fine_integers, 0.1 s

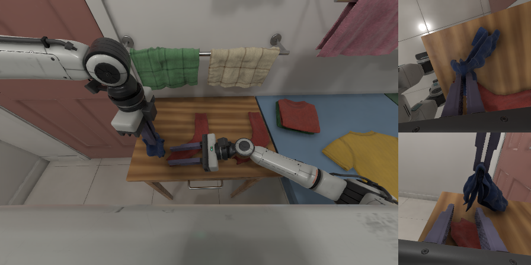R 350 99 861, 0 97 -23, 100 0 0, 44. L 371 156 945, 0 0 -100, 99 -12 0, 7. Base. Head 0 56. Camera 141 0 1328, 56 0 -83, 0 -100 0
34963,9894,86104,-13772,-13761,-10929,4391,37078,15571,94518,-23461,-20841,-3,711,0,0,0,0,9779

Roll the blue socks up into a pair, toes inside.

35180,10692,85800,-13624,-13814,-10852,4391,37080,15574,94519,-23454,-20837,17,736,-18,-6,1,-15,9752
